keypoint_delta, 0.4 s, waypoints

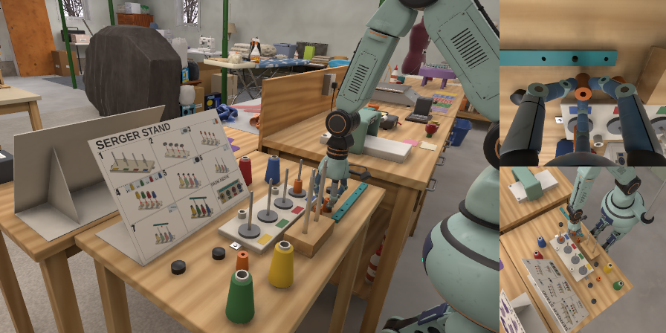R 265 472 829, 0 100 0, -91 0 -42, 20, tips 0 -17 146, 16 9 146, -16 9 146. Camera 505, 2 41 91, 100 -5 0

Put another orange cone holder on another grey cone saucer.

R496465499486500495513500507t500509496i487493493m513493493
